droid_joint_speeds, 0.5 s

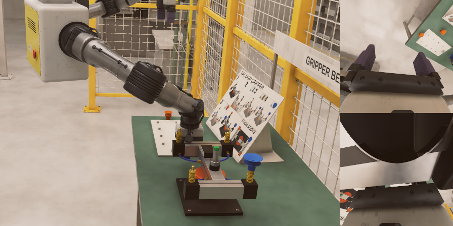R joints 64 82 -96 114 73 -64 147, 365 -454 52, 0 0 -100, -94 34 0, 54. L joints 96 35 -69 77 89 -115 43, 596 245 429, 0 0 -100, 0 -100 0, 94. Torso joints 368. Camera -401 -1733 740, 44 83 -34, 89 -45 6

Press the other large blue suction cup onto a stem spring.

[0.25, 0.28, 0.34, 0.28, 0.33, -0.50, -0.28, 0.52, 0.00, 0.00, 0.00, 0.00, 0.00, 0.00, 0.00, 0.00, 0.000]
